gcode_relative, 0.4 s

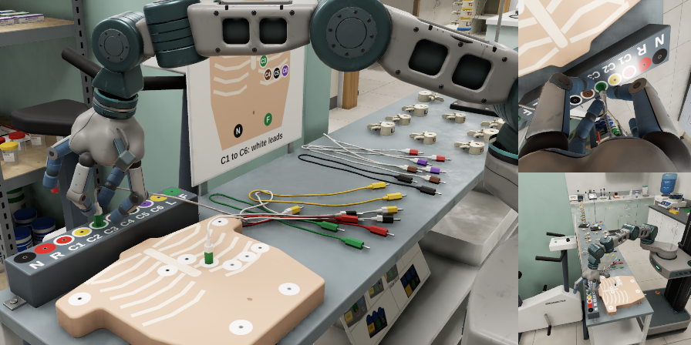R 704 221 91, 28 11 -96, 90 32 30, 102, tips 0 -36 158, 17 0 153, 0 84 155, -17 0 153. Base. Camera 35 651 459, 58 -72 -39, -78 -63 0

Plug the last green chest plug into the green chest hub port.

G91 G1 X0.0 Y0.0 Z0.0 A0.0 B0.0 C0.0 S125.4
M100 (thumb) 0.0 -5.2 0.1
M100 (index) -3.0 0.0 2.0
M100 (middle) 0.0 8.3 -2.1
M100 (ring) 2.8 0.0 2.6
